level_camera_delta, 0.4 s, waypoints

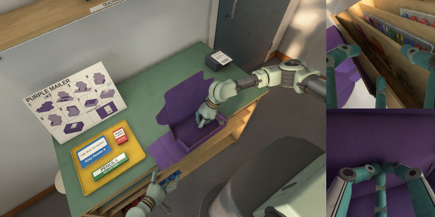R 91 831 459, -32 94 -13, -94 -33 -6, 4, tips 0 -8 145, 9 5 146, -9 5 146. L -88 890 212, 50 44 75, -24 90 -37, 73, tips 0 45 146, 39 -22 146, -39 -22 146. Base. Camera 1670, -11 82 57, 99 13 0

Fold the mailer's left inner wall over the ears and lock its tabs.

R501507499500500500510t500485506i500500500m500500500 L499465501500503500501t500500500i500500500m500500500 B500500500
